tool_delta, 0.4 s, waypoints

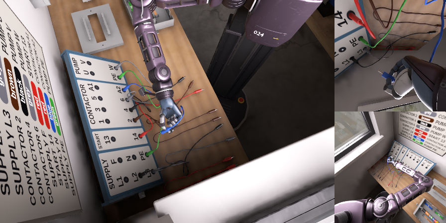R 30 751 196, -13 -16 -98, 61 77 -20, 1, tips 15 30 90, 15 48 92, 5 37 53, -8 36 47, -18 35 43. Base. Camera 958, 4 94 34, 100 -4 0

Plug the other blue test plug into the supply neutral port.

R572508558489523517499t504524483i506476481m500500500r500499500l501499500
